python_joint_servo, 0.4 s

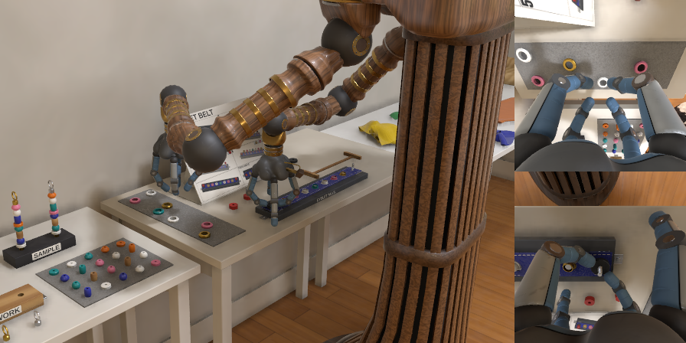R joints 18 43 -101 111 43 -98 55, 387 119 31, 0 0 -100, 78 62 0, 30, tips 0 -25 162, 116 0 177, 0 24 162, -116 0 177. L joints 66 58 -95 108 58 -95 80, 608 326 112, 0 0 -100, -78 -62 0, 42, tips 0 31 178, 31 0 179, 0 -30 179, -30 0 179. Torso joints 481. Base. Camera -726 1727 942, 55 -75 -38, -81 -59 1
right.servo_j([0.319, 0.758, -1.755, 1.930, 0.746, -1.707, 0.959])
right.gripper.move(0.030)
right.move_thumb(0.000, -0.025, 0.162)
right.move_index(0.116, 0.000, 0.177)
right.move_middle(0.000, 0.024, 0.162)
right.move_ring(-0.116, 0.000, 0.177)
left.servo_j([1.156, 1.021, -1.657, 1.882, 1.018, -1.658, 1.394])
left.gripper.move(0.042)
left.move_thumb(0.000, 0.031, 0.178)
left.move_index(0.031, 0.000, 0.179)
left.move_middle(0.000, -0.030, 0.179)
left.move_ring(-0.030, 0.000, 0.179)
torso.move(0.481)
base.move(0.000, 0.000, 0.000)

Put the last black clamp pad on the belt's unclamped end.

right.servo_j([0.380, 0.826, -1.759, 2.054, 0.821, -1.761, 0.999])
right.gripper.move(0.045)
right.move_thumb(0.000, -0.032, 0.162)
right.move_index(0.136, 0.000, 0.166)
right.move_middle(0.000, 0.033, 0.163)
right.move_ring(-0.135, 0.000, 0.166)
left.servo_j([1.129, 0.983, -1.707, 1.973, 0.974, -1.682, 1.520])
left.move_index(0.031, 0.000, 0.178)
left.move_middle(0.000, -0.031, 0.179)
left.move_ring(-0.031, 0.000, 0.178)
